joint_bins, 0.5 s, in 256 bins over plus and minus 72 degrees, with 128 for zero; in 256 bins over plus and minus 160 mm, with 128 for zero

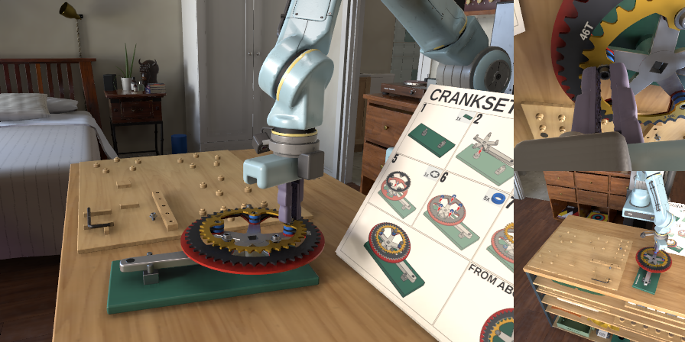R joints -1 48 28 99 -43 46 -78, 564 187 920, 0 2 -100, 93 36 1, 9. Torso joints 580. Base. Camera 822 714 1156, -34 -89 -29, -93 35 1

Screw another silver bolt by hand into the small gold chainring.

113 124 106 127 153 122 205 24 128 128 128 128
